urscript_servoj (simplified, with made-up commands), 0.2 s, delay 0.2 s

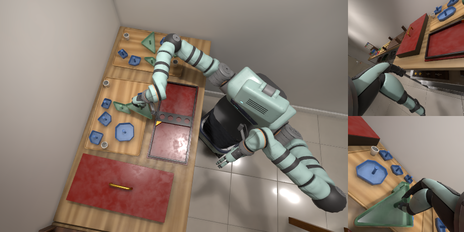R joints 140 90 -101 106 116 -115 129, 588 -367 114, 0 0 -100, 63 -77 0, 2, tips 13 30 104, 13 51 105, 6 38 54. L joints 152 72 -84 132 130 -105 125, 440 97 151, 0 0 -100, -100 0 0, 81, tips 13 10 103, 18 -89 104, 3 -90 105. Torso joints 73. Base. Camera 692 -16 978, -22 -22 -95, -76 65 3
right: servoj([2.4506, 1.5704, -1.7617, 1.8471, 2.0213, -2.0068, 2.2447])
right: rq_move(250)
right: set_thumb([0.013, 0.030, 0.104])
right: set_index([0.013, 0.051, 0.105])
right: set_middle([0.006, 0.038, 0.054])
left: servoj([2.6591, 1.2572, -1.4643, 2.3031, 2.2752, -1.8246, 2.1832])
left: rq_move(0)
left: set_thumb([0.013, 0.010, 0.103])
left: set_index([0.018, -0.089, 0.104])
left: set_middle([0.003, -0.090, 0.105])
set_torso([0.073])
set_base([0.000, 0.000, 0.0000])

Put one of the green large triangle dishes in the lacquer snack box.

right: servoj([2.4909, 1.3513, -1.7618, 1.8502, 2.0783, -1.9650, 2.3214])
right: rq_move(255)
right: set_thumb([0.014, 0.035, 0.103])
right: set_index([0.014, 0.046, 0.104])
left: servoj([2.6611, 1.2581, -1.4634, 2.3034, 2.2770, -1.8252, 2.1834])
set_base([0.000, 0.000, 0.0001])
